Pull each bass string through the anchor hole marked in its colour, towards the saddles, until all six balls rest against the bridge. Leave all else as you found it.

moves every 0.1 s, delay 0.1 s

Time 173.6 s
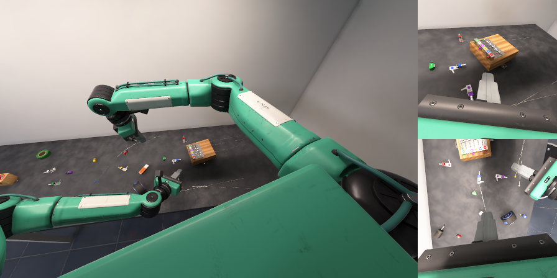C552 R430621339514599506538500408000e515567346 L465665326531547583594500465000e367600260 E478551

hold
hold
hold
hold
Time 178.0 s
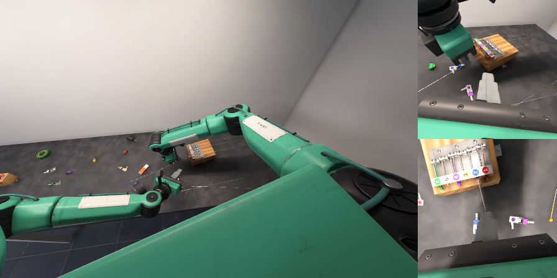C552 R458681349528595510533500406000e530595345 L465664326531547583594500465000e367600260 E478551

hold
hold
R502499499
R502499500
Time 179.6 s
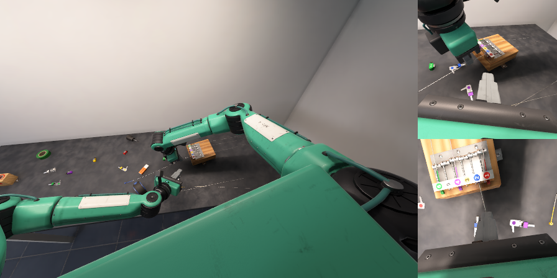C552 R460681350528595510533500406000e531594346 L465665326531547583594500465000e367600260 E478551

R503498500
R505498502499500501500
R509497503499500502500
R512497503499500503500
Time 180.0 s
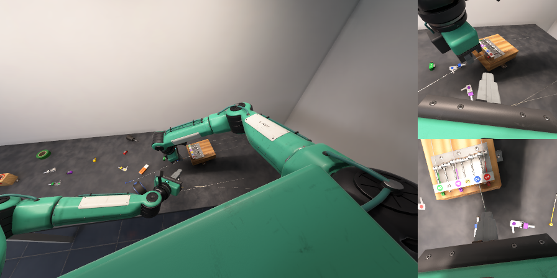C552 R461680351528596510533500406000e534594347 L465665326531547583594500465000e367600260 E478551

R513497504499501503500
R513497504499501503500
R513497504499500503500
R512497504499500503500
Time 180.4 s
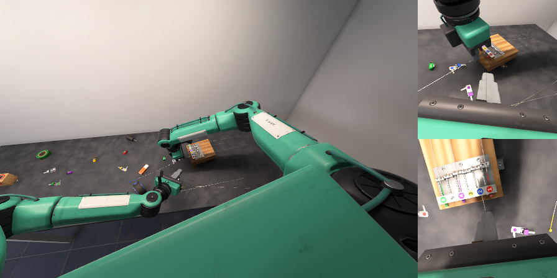C552 R466679353523597508532500405000e542593349 L465665326531547583594500465000e366600260 E478551

R510497503499501502500
R507498502499501501500
R503499501499500501500
R502499500500500501510
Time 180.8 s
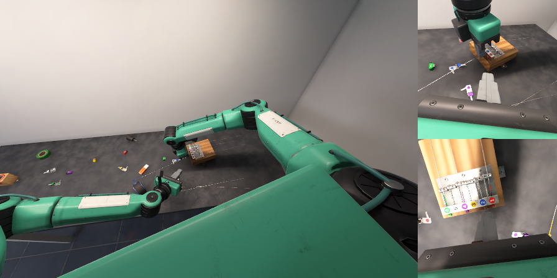C552 R469679354520598506532499405000e546593349 L464665326531547583594500465000e366600260 E478551

R501499499
hold
hold
hold
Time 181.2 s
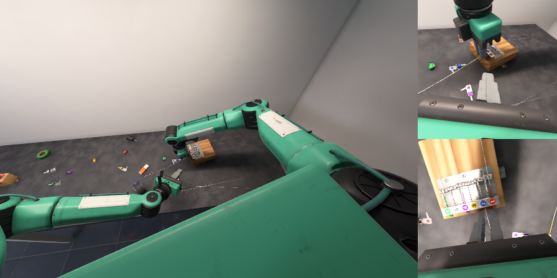C552 R470679354520598506532500405010e547593349 L464665326531547583594500465000e366600260 E478551

R500495499499499502500
R500491499498497506500
R502488500497497510500
R504488501495497513500
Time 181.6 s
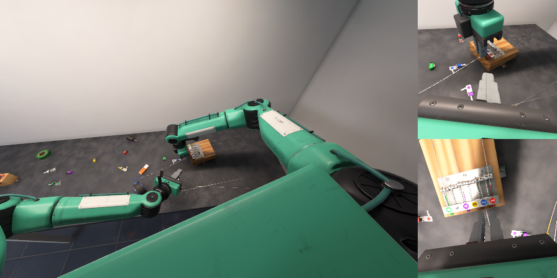C552 R470676354514599505534500406010e552592350 L465665326531547583594500465000e367600260 E478551

R507490502494498516500e537498501
R510492503494499517500
R511494503494500516500
R511495503493500516500
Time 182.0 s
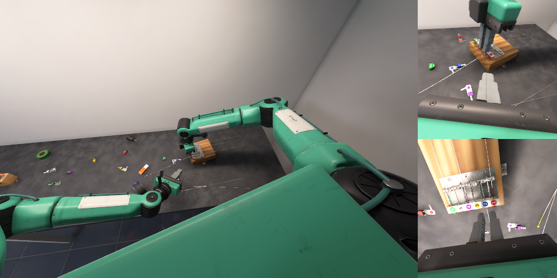C552 R472672356490599496537500407010e569592350 L464665326531547583594500465000e366600260 E478551

R511496503493500517500
R511498503494500517500
R510502502494500516500
R510505503494500515500
